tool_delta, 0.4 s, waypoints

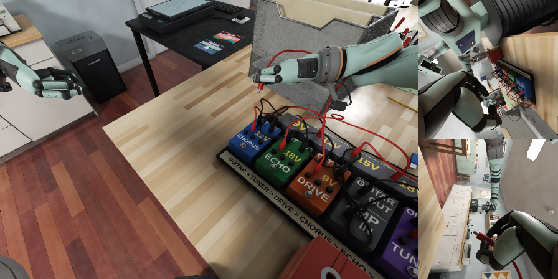R 93 250 363, -64 52 56, -77 -44 -47, 2, tips 16 28 90, 15 48 91, 5 38 52. L -270 208 326, 73 45 52, -56 -3 82, 12, tips 14 -23 90, 14 -57 91, 5 -37 62. Base. Head 16 38. Camera 480, -5 78 63, 100 6 0

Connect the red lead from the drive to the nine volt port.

R502420480499491460498t500507497i501493496m500500500 L500500500500500500501t500500500i500500500m500500500 B500500500 E499500
